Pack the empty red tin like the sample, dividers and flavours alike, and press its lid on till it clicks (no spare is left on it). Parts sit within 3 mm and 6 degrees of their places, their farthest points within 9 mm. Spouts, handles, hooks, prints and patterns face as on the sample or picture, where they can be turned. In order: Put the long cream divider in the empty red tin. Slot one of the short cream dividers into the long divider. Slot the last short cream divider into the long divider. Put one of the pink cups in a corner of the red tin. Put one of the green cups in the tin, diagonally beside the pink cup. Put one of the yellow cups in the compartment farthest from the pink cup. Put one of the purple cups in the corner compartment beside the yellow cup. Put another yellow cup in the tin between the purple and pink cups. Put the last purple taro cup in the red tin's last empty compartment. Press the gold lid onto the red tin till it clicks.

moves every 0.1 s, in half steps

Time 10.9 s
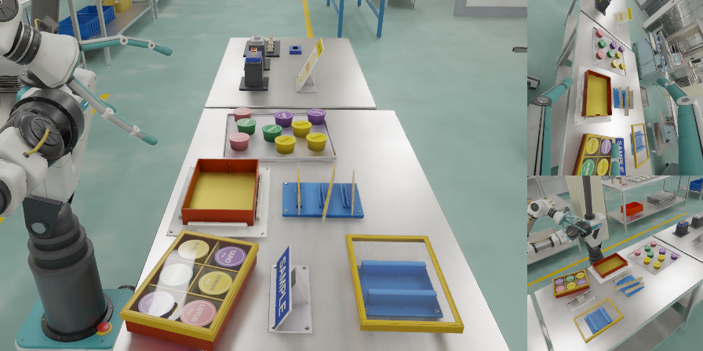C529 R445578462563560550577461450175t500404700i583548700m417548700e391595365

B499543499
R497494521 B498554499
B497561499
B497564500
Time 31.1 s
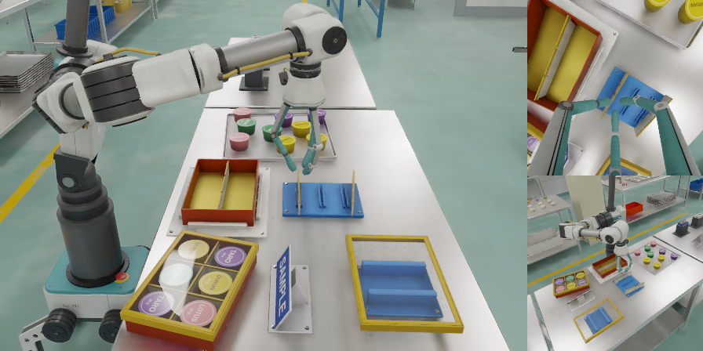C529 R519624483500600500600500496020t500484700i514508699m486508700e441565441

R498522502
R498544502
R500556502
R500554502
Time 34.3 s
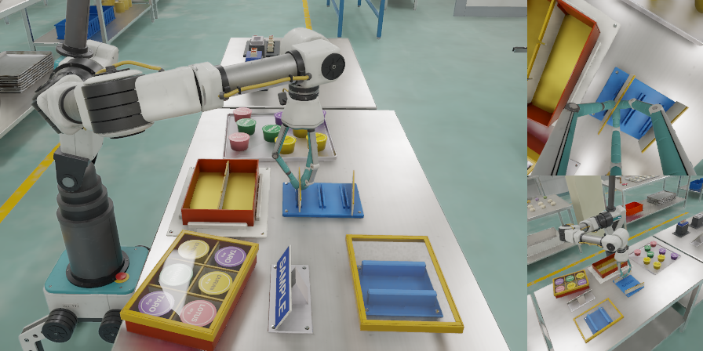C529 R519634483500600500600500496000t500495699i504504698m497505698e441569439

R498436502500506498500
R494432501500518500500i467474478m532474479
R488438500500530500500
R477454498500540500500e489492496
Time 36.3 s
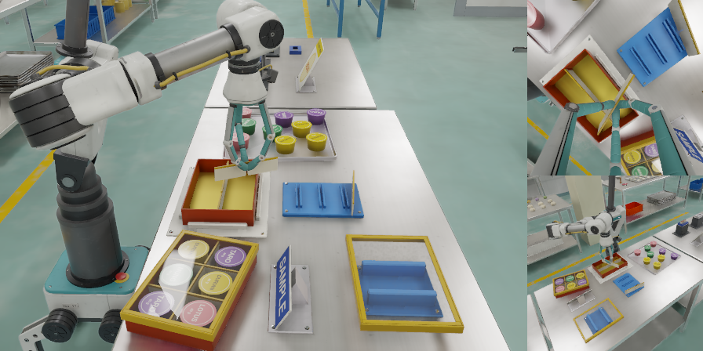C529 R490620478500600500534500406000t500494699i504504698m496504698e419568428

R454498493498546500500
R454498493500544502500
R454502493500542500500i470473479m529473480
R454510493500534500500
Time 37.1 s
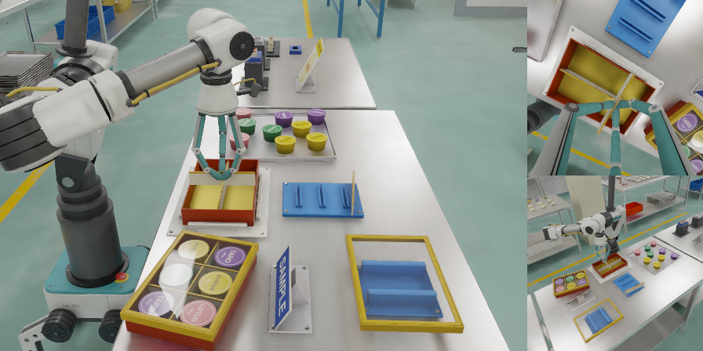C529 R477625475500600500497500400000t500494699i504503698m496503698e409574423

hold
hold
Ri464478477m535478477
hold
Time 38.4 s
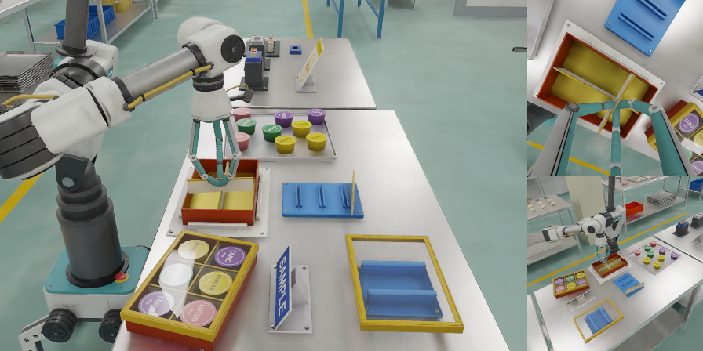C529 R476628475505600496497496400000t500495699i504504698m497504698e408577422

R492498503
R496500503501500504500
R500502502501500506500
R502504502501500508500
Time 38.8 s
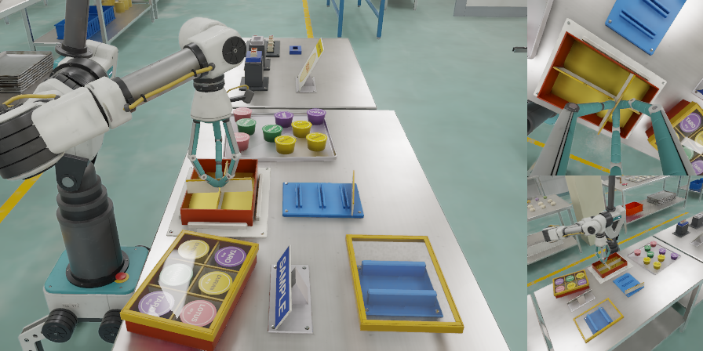C529 R475629475504600496497496400000t500495699i504504698m497504698e408577422

R502504502
hold
hold
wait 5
R498502502498502500500
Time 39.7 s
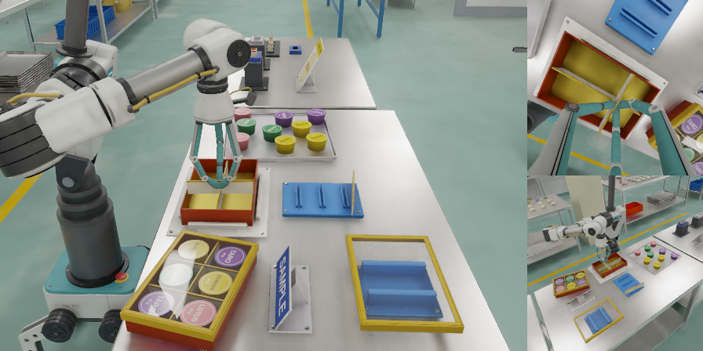C529 R476630475501600496497496400000t500495699i504504698m497504698e409577422

R499508504
R499512504
R499516504
R498516502
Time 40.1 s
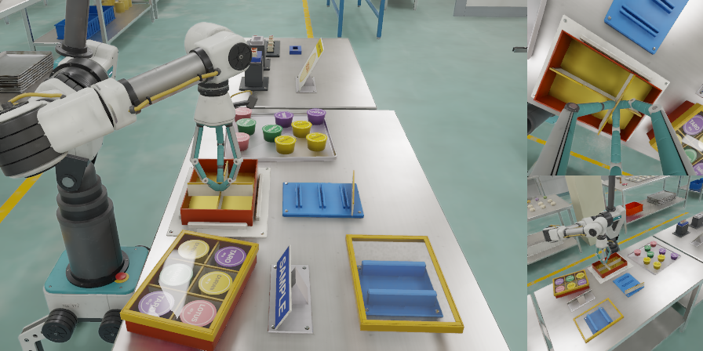C529 R476632476501600495496496400000t500495699i504504698m497504698e409577422

R498516502
R498514502
R498514500
Rt500531485
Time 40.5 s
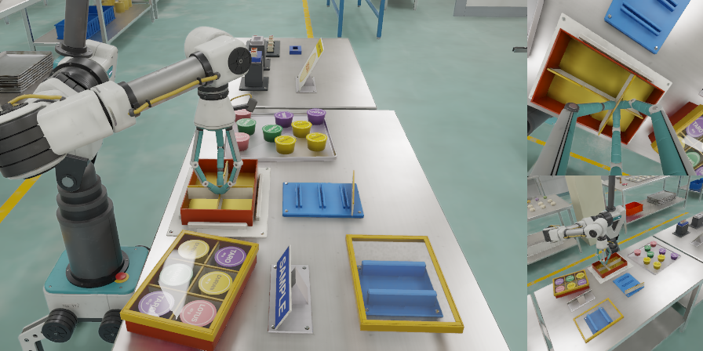C529 R476633476501600496496496400000t500496698i504505698m497505698e409577422

hold
Rt500530486
hold
Rt500531485
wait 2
R498506500
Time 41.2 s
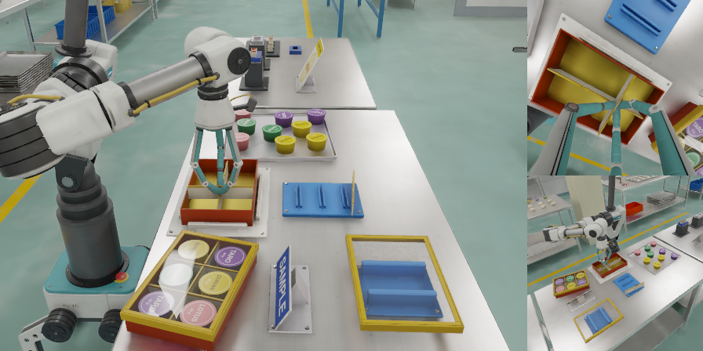C529 R476633476501600496496496400000t500496698i504505698m497505698e409578422

R498500500t500524489i472482484m527482484
R498498500t500508497i490494496m510494496
R498496500t500499500i500501500m500501500
R496490501502500500500t500499500i501500500m499500500
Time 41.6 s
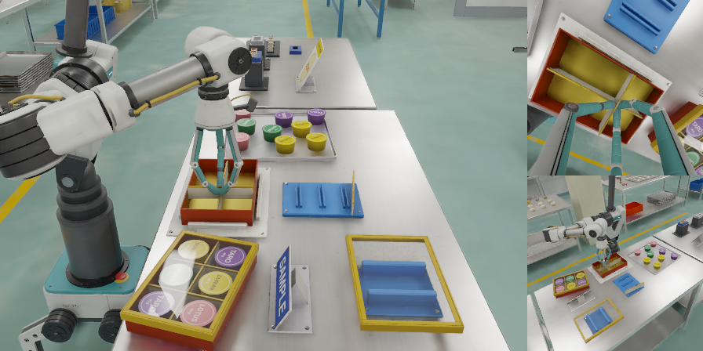C529 R476633475501600496496496400003t500494698i505507699m495507699e409577422

R498484500506500501500t500499500i501500500m499500500
R498474500510500500500t500499500i501500500m499500500
R498468500516500499500t500495500i505502500m495502500
R499466504518500499500t500488500i509503500m491503500
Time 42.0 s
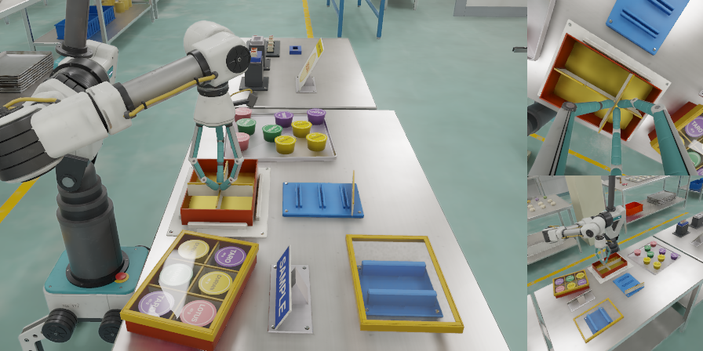C529 R476629476501600502496502400010t500489698i509508699m492508699e408578421

R500470510520502501500i509503500m491503500
R502484514516502501500t500494501m494501501
R500498514m497500501
R500510510
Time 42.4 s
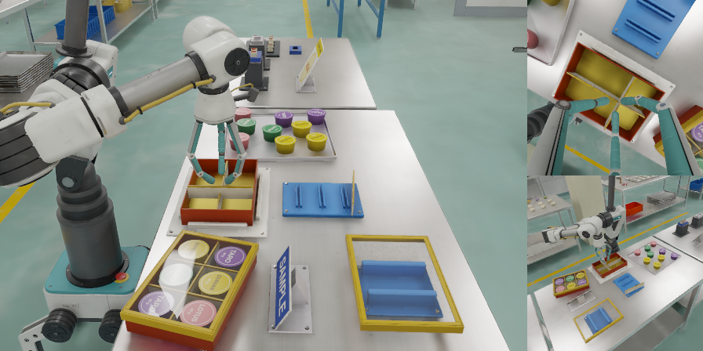C529 R476627478501599511495511401026t500481699i516510699m484510700e406580421

R499516506502500500500
R499522504
R498524502
R498526502
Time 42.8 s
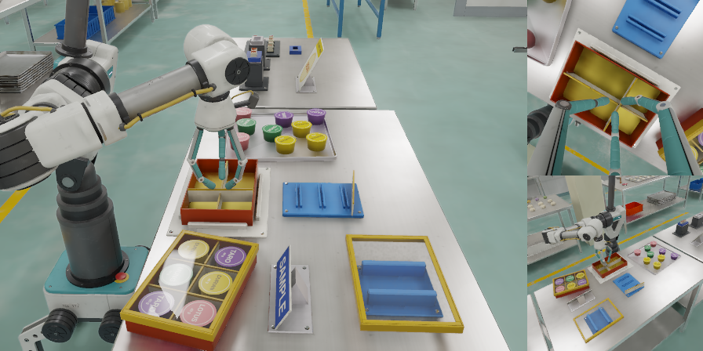C529 R476630478501599512495512401026t500481699i516510699m484510700e406581420

R498526502i501499501
R498526500
R498524500m498501500
R498524502
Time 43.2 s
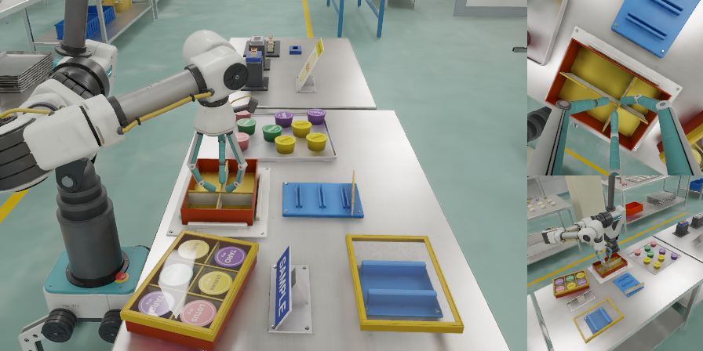C529 R476633478501599512496512401024t500481699i516508698m484508698e405582420

Ri501502501
R498522502i501502502m498504502
Ri501503503m498504503
Rm498505504
Ri502504504
Rm498506505
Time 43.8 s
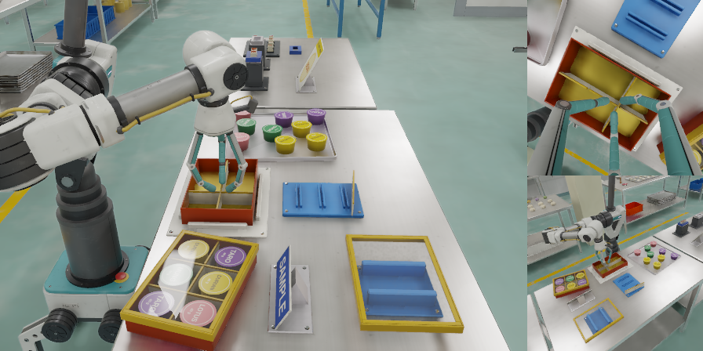C529 R476633478502599511496511401024t500481699i516508698m484507697e405582420

Ri502505504m497507505
Ri502505504
Ri502505504m497508505
Ri502505504m496508504
Ri502506504m496508504
R498520500m496508504
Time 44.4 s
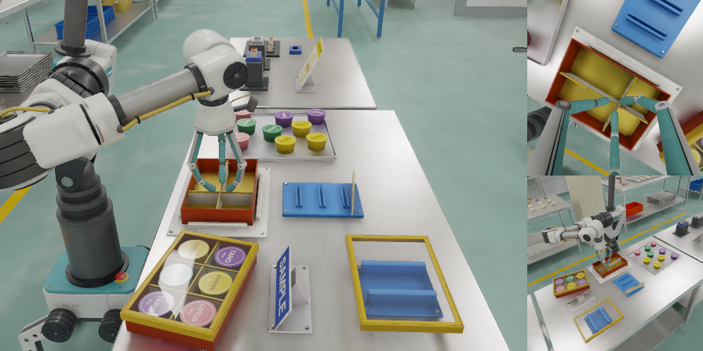C529 R476633478502599511496511401024t500481699i516509699m484508699e405582420

R498510500i503506503m496509504
R498488500502498502500t500501500i499501501m500502501
R500460502500496502500t500507498i490494497m509495497
R511438502500488502500t500516495i480487492m520488492e520476509
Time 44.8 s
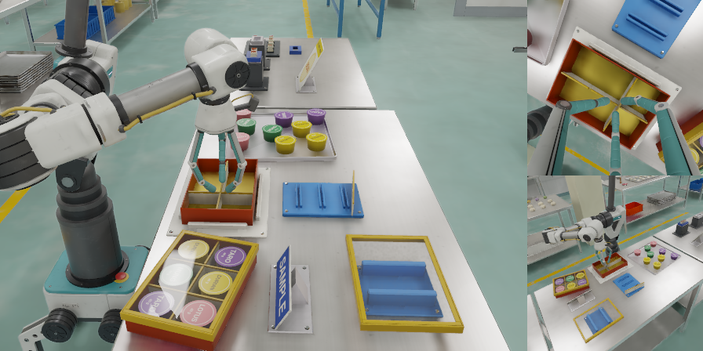C529 R477632478501599511496512401025t500482699i515510701m484510700e406581420

R527428506498476500500t500520493i475484488m525484488
R548444508498464500500t500495503i508504503m493504503
R564466510496456499500t500491504
R572484508496454499500t500492503
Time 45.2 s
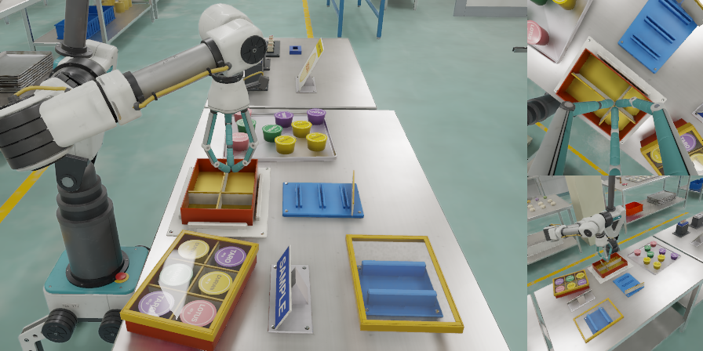C529 R482622478498599511510511401005t500489698i507503697m493504697e413573424

R574494508496452499500
R576498508496454499500i501501500
R574498508495454497500
R574498508495454497500e558486533
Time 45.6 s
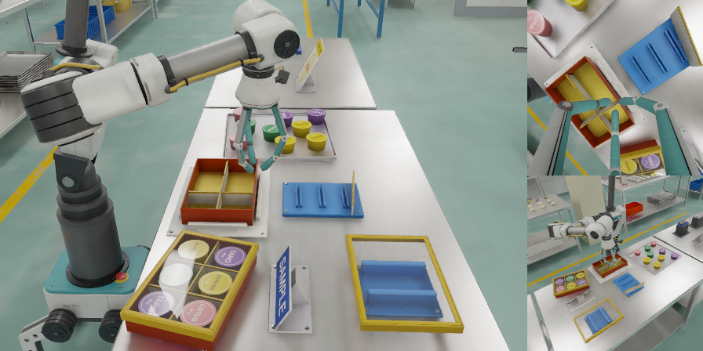C529 R497621479496600507540508409019t500484699i514508700m487508700e424567430

R574498508497452496500
R574498508497452496500
R574498508497452496500
R572498508497454496500
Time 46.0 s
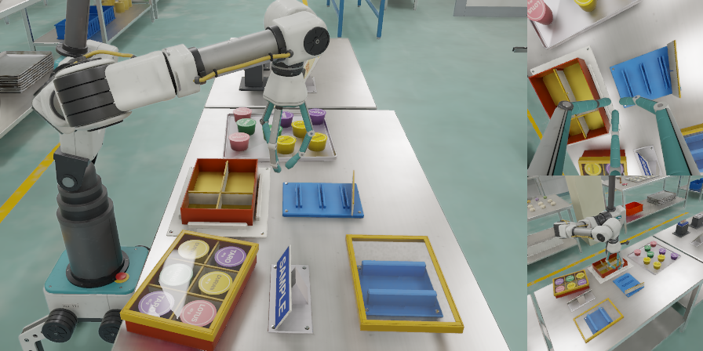C529 R510621480495600505564506424019t500484699i514508700m487508700e434564437

R572498508497454496500
R574500508497454496500
R574498506497452494500
R572498506497452494500e558508545
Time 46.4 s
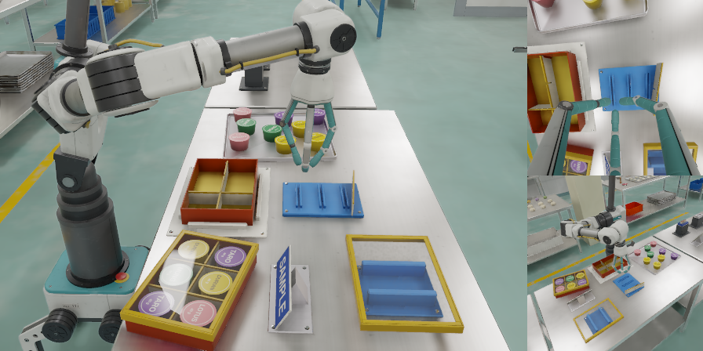C529 R521621481496600503581505441019t500484699i514508700m487508700e443562445

R572498506497452494500
R572498508497454494500
R572498508497456494500
R572500508499460496500
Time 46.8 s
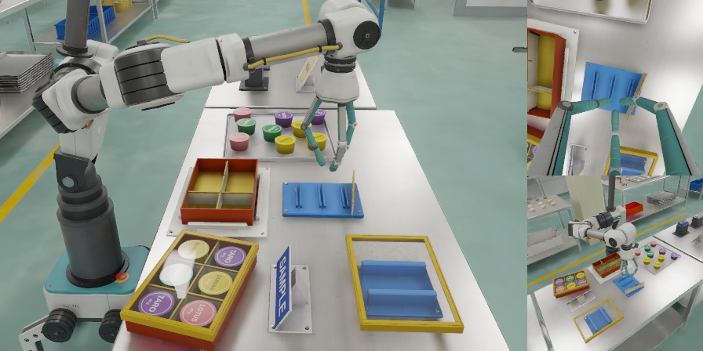C529 R534621481498600501594502466019t500484699i514508700m487508700e452562453

R572504506499468496500
R564510506500480498500
R545514505
R523514504498496498500
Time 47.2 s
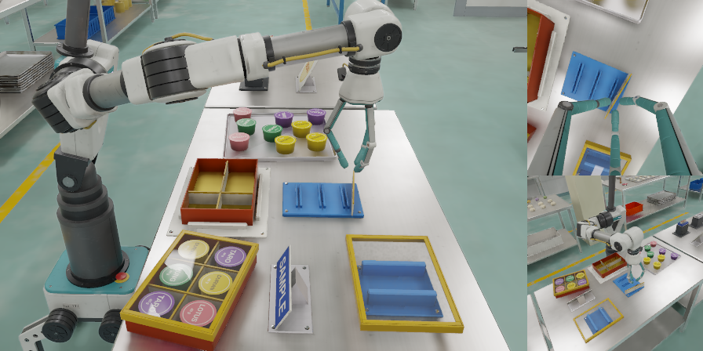C529 R547623482499600500599501483019t500484699i514508700m487508700e461564462

hold
hold
R498498500
hold
hold
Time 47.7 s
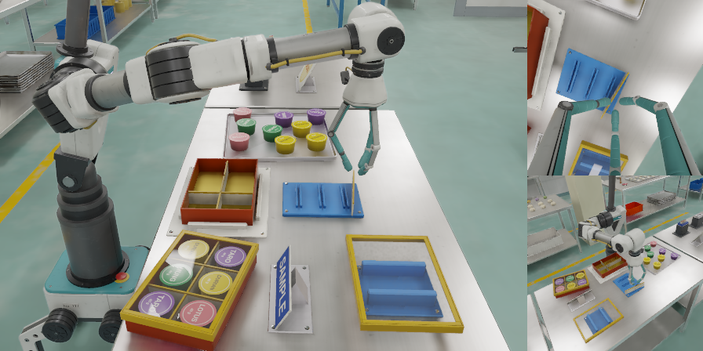C529 R549624482500600500599500484019t500484699i514508700m487508700e462565463

hold
hold
R496508503
R496520503
R498542502502500500500
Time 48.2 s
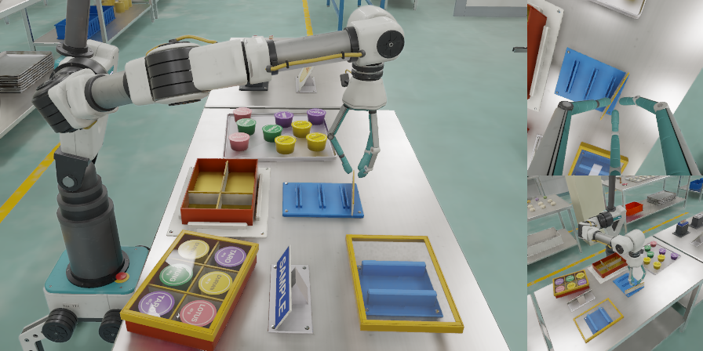C529 R549625482500600500599500484019t500484699i514508700m487508700e461565463

R498556502e504536485
R498556500e506536487
R496542501e504530489
R496522503500500498500
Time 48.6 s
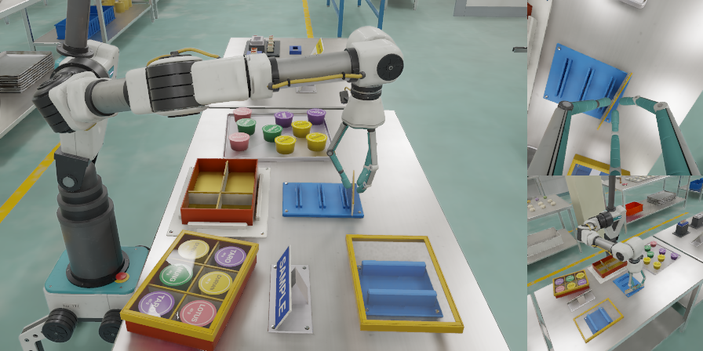C529 R549635481500600500599500484019t500484699i514508700m487508700e461570460

R493512505
hold
hold
hold
hold
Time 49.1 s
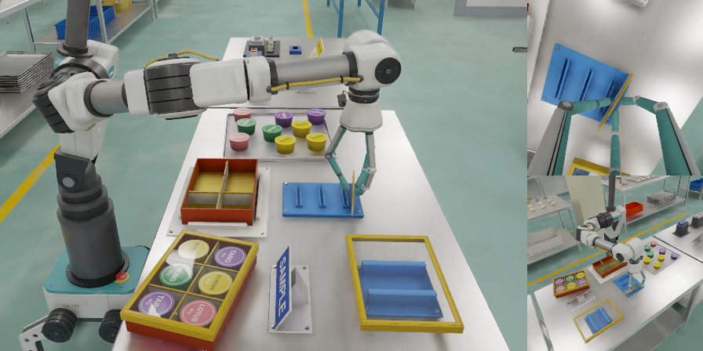C529 R548636482500600500599500484019t500484699i514508700m487508700e461570459

Rt500505500i495497500m505497500
hold
Rt500505500i495497500m505497500
Rt500505500i495497500m505497500
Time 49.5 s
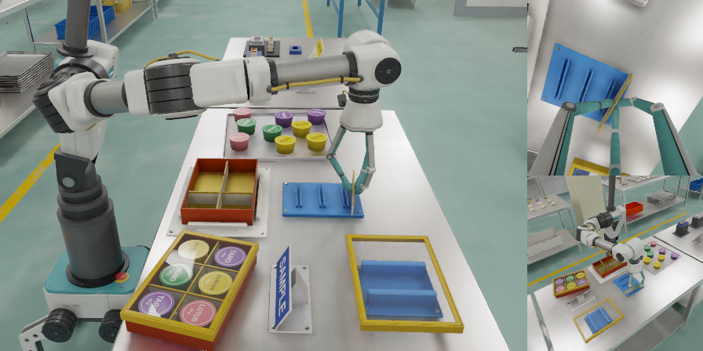C529 R548636482500600500599500484007t500490700i509505700m492505700e461570459

Rt500505500i495497500m505497500
Rt500501500i495497500m505497500
Rt500507497i492495496m508495496
Rt500519492i478486488m522486488
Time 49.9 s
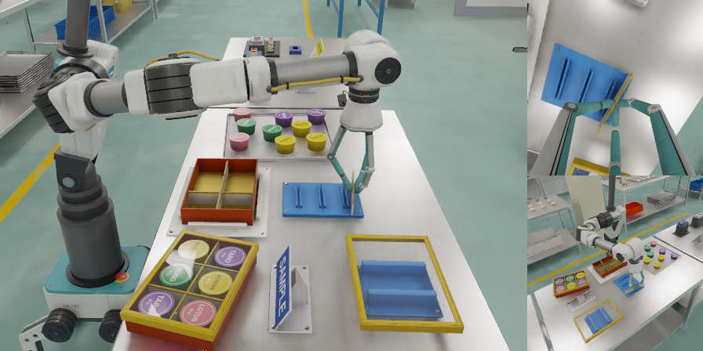C529 R548636482500600500599500484002t500491700i506504700m495504700e461570459

Rt500531485i466479478m534479478
Rt500532484i463478476m537477476
Ri463478476m537478476
Rt500530486
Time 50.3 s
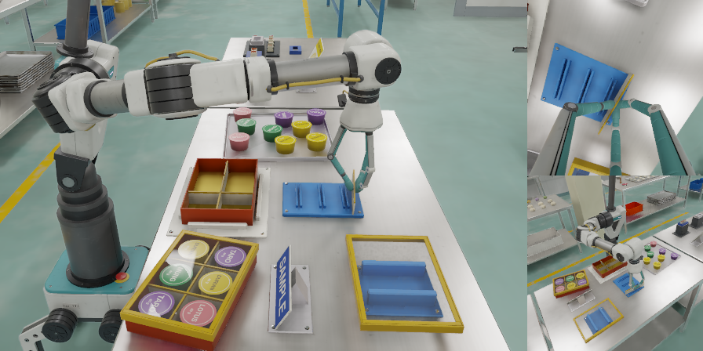C529 R548636482500600500599500484000t500494698i504503699m497504699e461570459

hold
hold
R498486500
R498472502
R498446502500502500500
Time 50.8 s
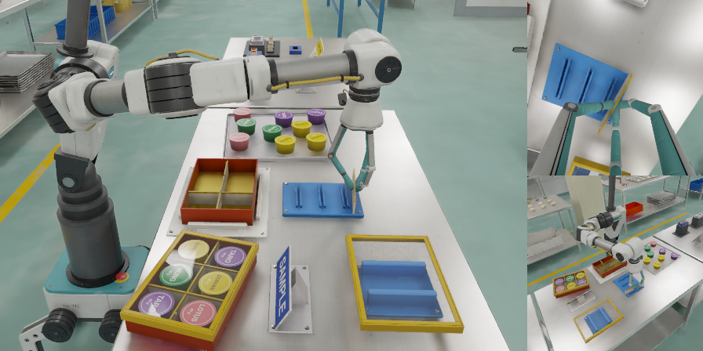C529 R548635482500600500599500484000t500494698i504503699m497504699e461570459

R494428503500504500500
R479422506500516500500
R459430509500526500500
R439450512500538500500
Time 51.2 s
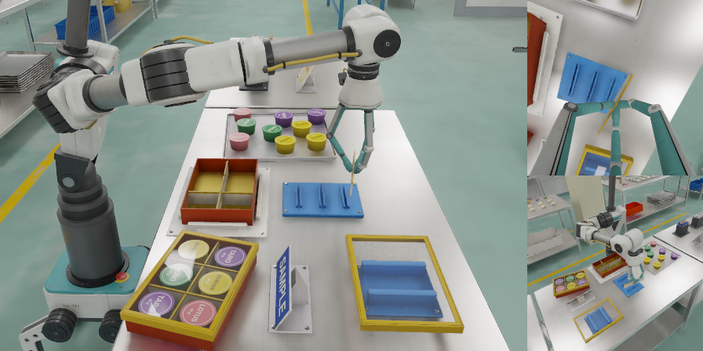C529 R546623482500600500597500477000t500494698i504503699m497504699e459564460

R427472514500544500500e456486455
R421488515500548500500e453494449
R419494513500550502500e455504449
R417496514500550502500
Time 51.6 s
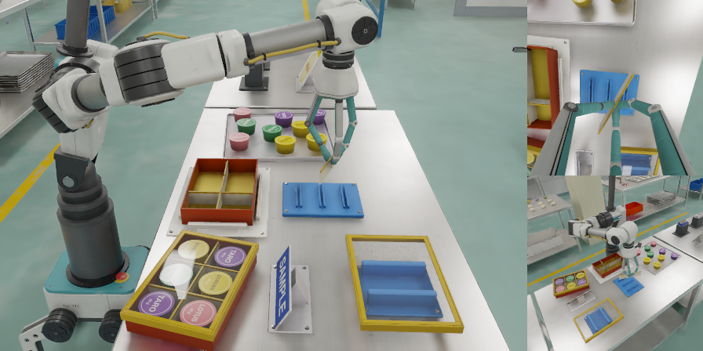C529 R535620484501600500589499455000t500494698i504503699m497504699e450561451

R417496516500548502500
R417498516500548500500
R417496516500548500500
R417496516500550502500
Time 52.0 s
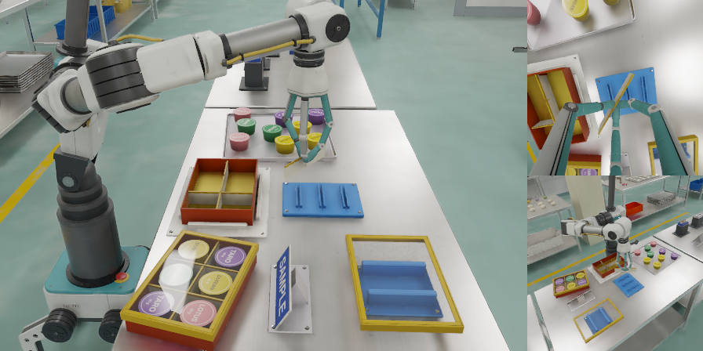C529 R520620487501600500570499429000t500494698i504503699m497504699e441560444

R417496516500550502500
R417498516500550502500e458506468
R417498516500550502500e458512466
R417498516500550502500
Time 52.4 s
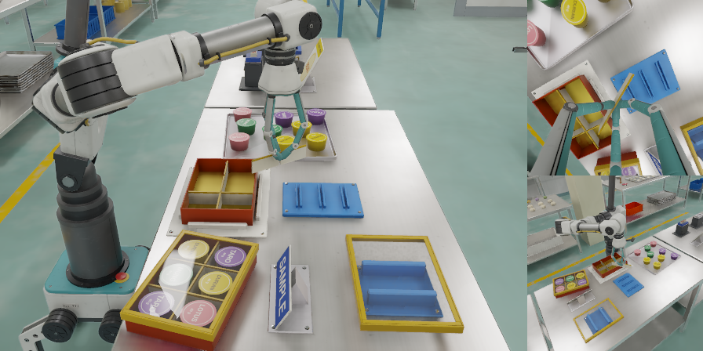C529 R508620489501600500550499413000t500494698i504503699m497504699e433560438

R419496515500548502500
R417496516500548500500
R417496516500548500500
R419498515500548500500
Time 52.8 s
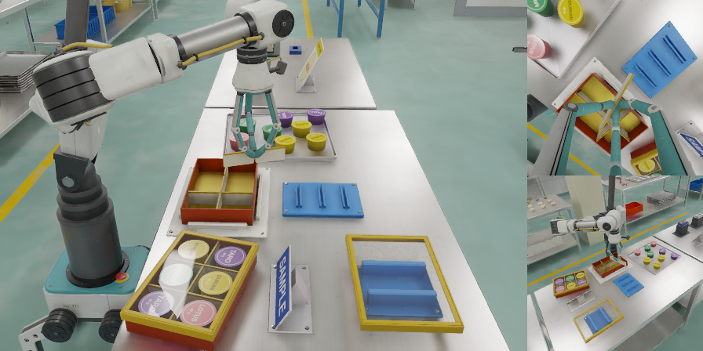C529 R492620491501600499519499402000t500494698i504503699m497504699e426561434

R421500515500544502500e461516474
R427510514500532502500e468524475
R437520512500520502500
R457526509
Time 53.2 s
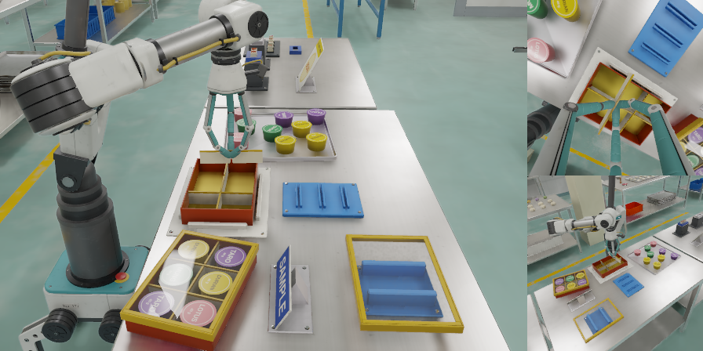C529 R480622493500600500498500400000t500494698i504503699m497504699e420564430

R477526506500504500500
R492518503
R498510502
hold
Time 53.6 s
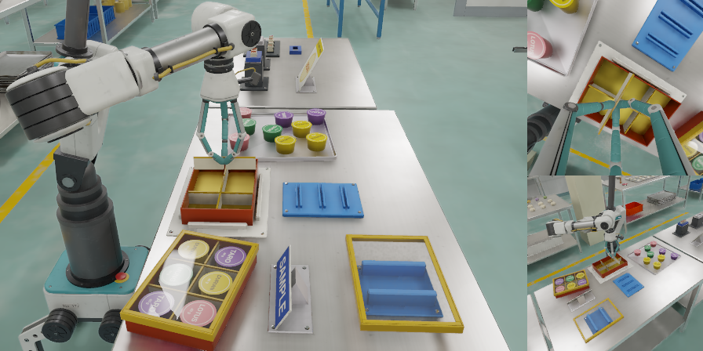C529 R477625494500600500496500400000t500494698i504503699m497504699e418565429

hold
hold
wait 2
R496502503495502495500
R494508503490506491500
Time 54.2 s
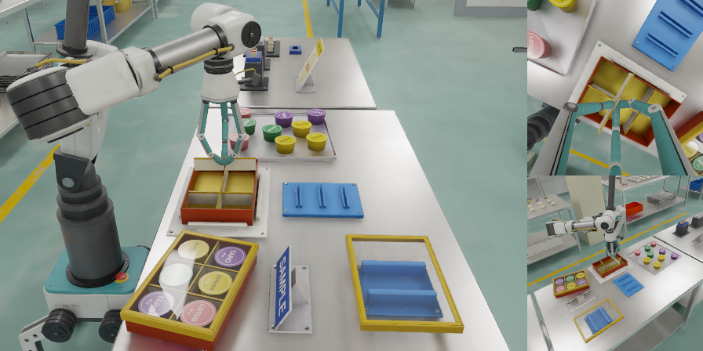C529 R477626494501600498496498400000t500494698i504503699m497504699e418565429

R492510503490506491500
R494508503
R494504503
R492502501
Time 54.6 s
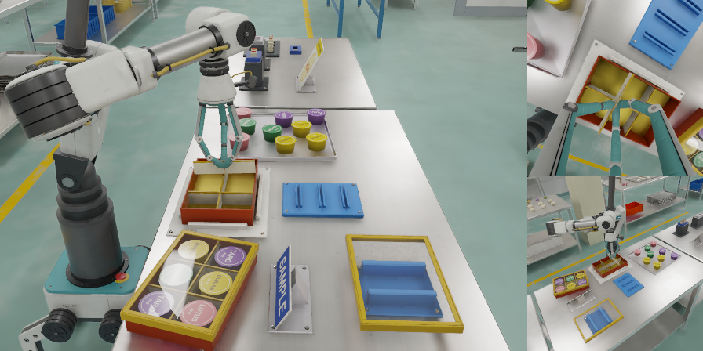C529 R477628494504600495494495400000t500494698i504503699m497504699e418565429

hold
R492498503
R496500503501500504500
R500502502501500506500
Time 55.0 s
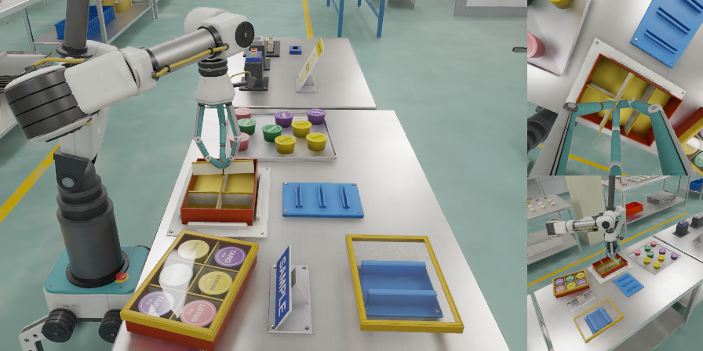C529 R476628494503600495494495400000t500494698i504503699m497504699e418565429

R502504502499500508500
R502504502
hold
hold
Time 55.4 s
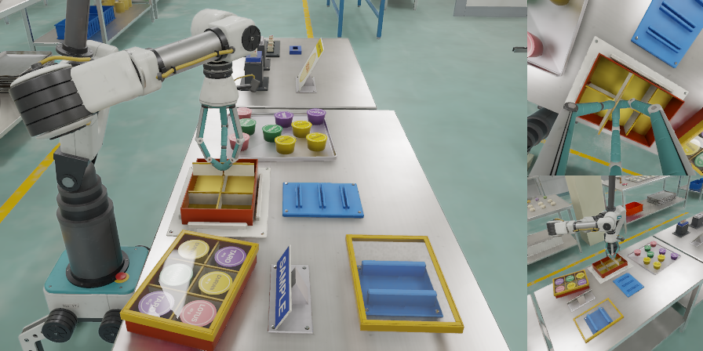C529 R476629494500600495494495400000t500494698i504503699m497504699e419565429

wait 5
R499502504
R499508504500498500500
R499514504
R498516502
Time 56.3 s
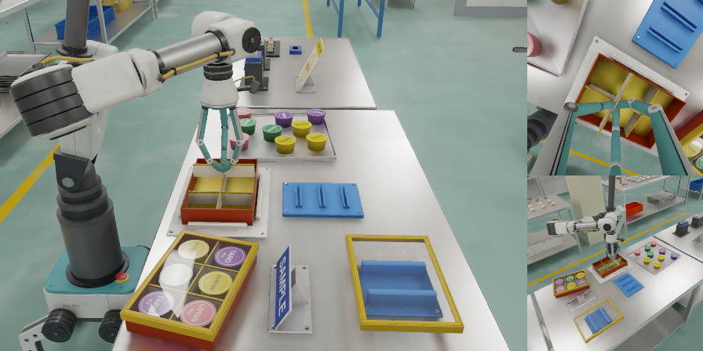C529 R476630494500600495495495400000t500494698i504503699m497504699e420565429

R498516502
R498516502
R498514502
R498512502
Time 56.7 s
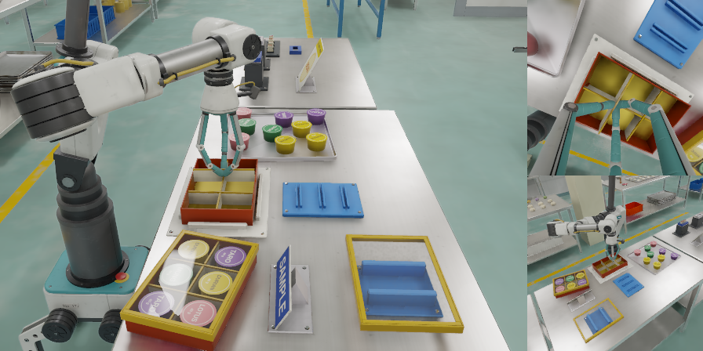C529 R476633494500600495495495400000t500494698i504503698m497504699e420566429

hold
hold
hold
R498504500
R498500500t500522490i472482484m529482483
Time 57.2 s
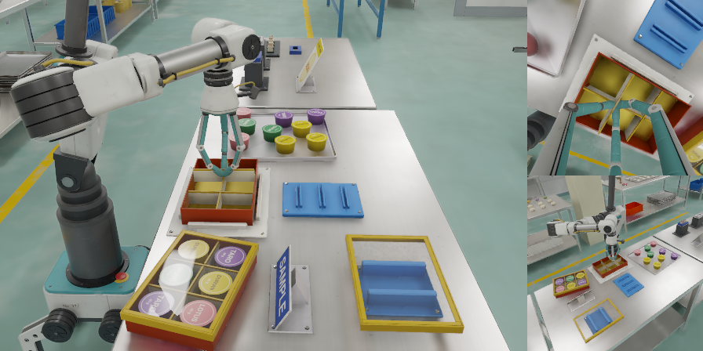C529 R476633494500600495495495400000t500494698i504504698m497504699e420566429

R498498500t500508497i490494496m510494496
R498496500t500499500i500501500m500501500
R498492500502500500500t500499500i501501500m499501500
R498486500506500499500t500499500i501501500m499501500
